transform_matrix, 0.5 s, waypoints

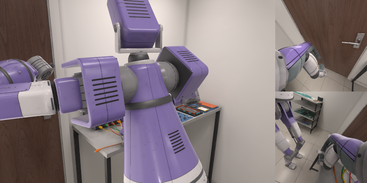R 298 -167 846, -24 -1 -97, 3 100 -1, 0, tips 18 35 105, 19 57 108, 7 44 67, -10 40 59. L 420 262 1132, 24 -25 -94, -71 -71 0, 12, tips 18 -28 106, 18 -66 108, 6 -44 74, -10 -40 66. Base. Camera -469 435 1428, 74 -62 -27, -64 -77 1
right matrix: -0.970 0.028 -0.240 0.298 0.030 1.000 -0.006 -0.167 0.240 -0.013 -0.971 0.846; gripper: 0.000; thumb: 0.018 0.035 0.105; index: 0.019 0.057 0.108; middle: 0.007 0.044 0.067; ring: -0.010 0.040 0.059
left matrix: 0.663 -0.709 0.241 0.420 -0.665 -0.705 -0.247 0.262 0.345 0.003 -0.939 1.132; gripper: 0.012; thumb: 0.018 -0.028 0.106; index: 0.018 -0.066 0.108; middle: 0.006 -0.044 0.074; ring: -0.010 -0.040 0.066
base: 0.000 0.000 0.000

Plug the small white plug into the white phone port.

right matrix: -0.913 0.340 -0.228 0.286 0.333 0.940 0.067 -0.180 0.237 -0.015 -0.971 0.870; thumb: 0.019 0.043 0.101; index: 0.020 0.048 0.103; middle: 0.007 0.044 0.063; ring: -0.010 0.042 0.056
left matrix: 0.663 -0.709 0.242 0.420 -0.665 -0.705 -0.247 0.262 0.345 0.003 -0.939 1.132; gripper: 0.013; thumb: 0.018 -0.027 0.107; index: 0.018 -0.066 0.107
